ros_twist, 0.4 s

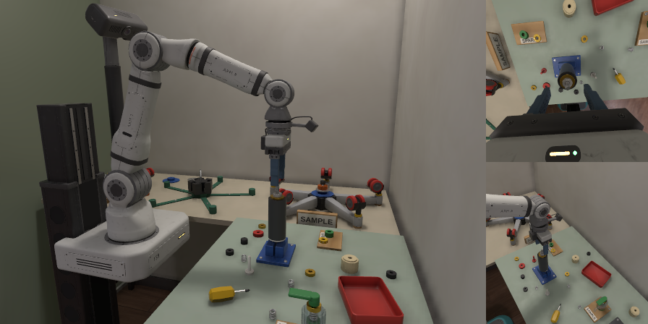R 523 29 227, -1 0 -100, 0 -100 0, 66. Camera 704 -822 465, -30 93 -22, 95 31 -1

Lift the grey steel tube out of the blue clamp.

twist: {linear: {x: 0.000, y: -0.003, z: -0.144}, angular: {x: 0.00, y: 0.00, z: 0.00}}
gripper: {position: 0.066}
